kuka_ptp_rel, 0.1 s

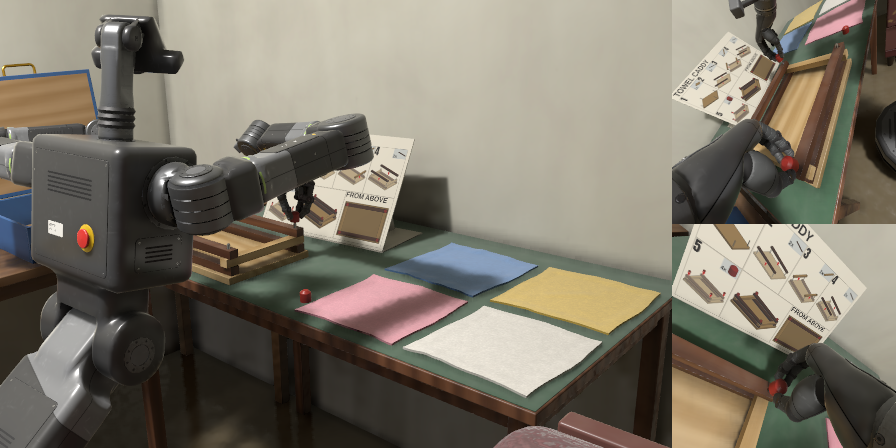R joints 109 12 -98 97 -118 87 -83, 534 26 876, 0 0 -100, 99 -17 0, 14, tips 13 32 124, 25 62 125, 6 61 125, -10 43 56, -22 41 51. L joints 84 104 -73 126 110 -55 -27, 352 363 874, 0 0 -100, -71 71 0, 14, tips 15 -31 124, 25 -59 125, 6 -60 125, -11 -43 56, -22 -41 51. Torso joints 181. Base. Camera -674 -1133 1349, 73 62 -29, 64 -77 -3

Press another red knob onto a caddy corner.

R: GRIP(0.4)
L: PTP_REL {A1 -0.13, A2 0.03, A3 -0.18, A4 0.00, A5 -0.08, A6 0.25, A7 -0.13}
L: GRIP(0.4)
